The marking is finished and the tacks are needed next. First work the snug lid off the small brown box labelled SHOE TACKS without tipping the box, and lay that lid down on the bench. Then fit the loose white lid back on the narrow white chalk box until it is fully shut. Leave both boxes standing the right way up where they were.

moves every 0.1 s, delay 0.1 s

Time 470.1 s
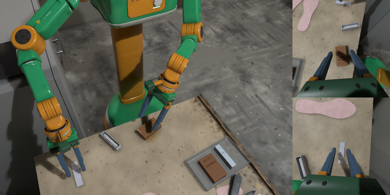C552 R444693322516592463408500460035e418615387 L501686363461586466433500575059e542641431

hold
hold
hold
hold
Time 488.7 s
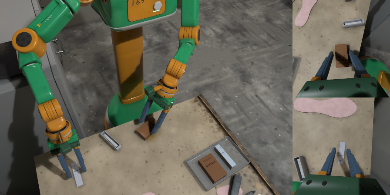C552 R444694322516592463408500460035e418617387 L501692363463585464430500572052e540646433

hold
L500501501
L500503501
hold
L500501501
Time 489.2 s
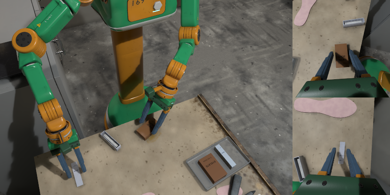C552 R444694322516592463408500460035e418617387 L501693363463585464430500572052e540646433

hold
hold
L501499501500500500493
hold
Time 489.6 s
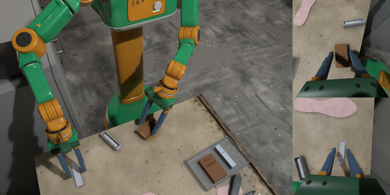C552 R444694322516592463408500460035e418617387 L501693363463585464430500572052e540646433

hold
L500500501
L500500501500500500460
L500500501500500500460
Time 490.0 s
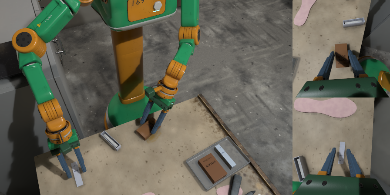C552 R444694322516592463408500460035e418617387 L501693363463585464430500572043e540646433

L500500501500500500490
L500500501500500500490
L500500501500500500490
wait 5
L500501501499500499500
L500502501497500498500
L501503501496500497500
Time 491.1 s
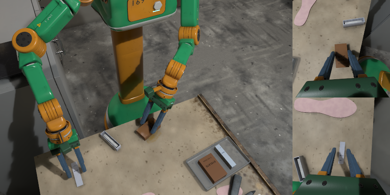C552 R444693323516592463408500460035e418617387 L501693363464585463430501571043e540646433

L501504501497500496500
hold
hold
hold
